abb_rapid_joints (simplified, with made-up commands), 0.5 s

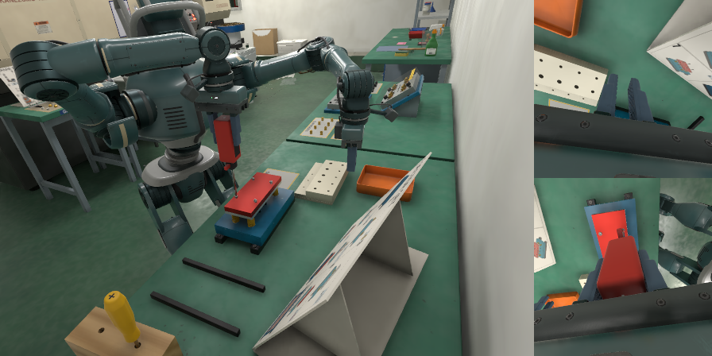R joints 127 24 -101 101 -56 90 -44, 385 -55 278, -1 0 -100, -89 -46 1, 42. L joints 108 31 -110 73 -72 85 69, 560 201 162, 1 0 -100, 51 -86 0, 16. Torso joints 353. Base. Camera 963 -400 565, -67 53 -52, 65 75 -9
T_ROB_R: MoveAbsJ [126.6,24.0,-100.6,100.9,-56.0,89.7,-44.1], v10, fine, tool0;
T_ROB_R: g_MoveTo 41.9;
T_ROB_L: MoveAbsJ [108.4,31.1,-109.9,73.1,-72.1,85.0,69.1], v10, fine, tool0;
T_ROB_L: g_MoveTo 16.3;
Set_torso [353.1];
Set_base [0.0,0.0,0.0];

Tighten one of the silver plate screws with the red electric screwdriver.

T_ROB_R: MoveAbsJ [126.2,24.3,-101.0,101.8,-56.7,88.8,-43.8], v10, fine, tool0;
T_ROB_R: g_MoveTo 30.9;
T_ROB_L: MoveAbsJ [108.4,30.9,-109.8,72.9,-72.0,85.0,69.0], v10, fine, tool0;
Set_base [-0.3,0.1,0.0];
